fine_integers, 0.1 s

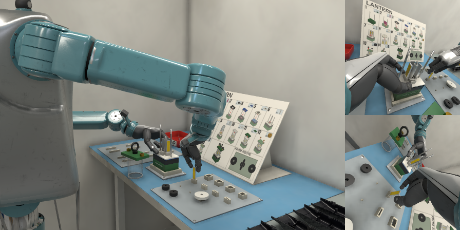R 526 -66 59, 26 -1 -97, 3 100 0, 14, tips 15 27 124, 15 68 126, 6 43 74. L 503 100 74, 0 -85 -53, -100 2 -3, 21, tips 15 -22 124, 15 -71 125, 6 -43 74. Base. Camera -91 -911 455, 52 83 -21, 85 -53 1
52611,-6647,5945,481,28818,-75,1407,1513,2672,12433,1512,6823,12582,650,4333,7443,50297,10006,7369,15809,-16421,9100,2057,1538,-2181,12424,1526,-7141,12546,613,-4335,7428,0,0,0

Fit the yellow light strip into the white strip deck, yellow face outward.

52703,-6687,5545,539,28819,-77,1406,1524,2589,12438,1496,6802,12587,646,4332,7453,50162,9956,6364,15827,-16434,9042,1989,1494,-2240,12416,1487,-7137,12546,608,-4351,7457,5,0,-1
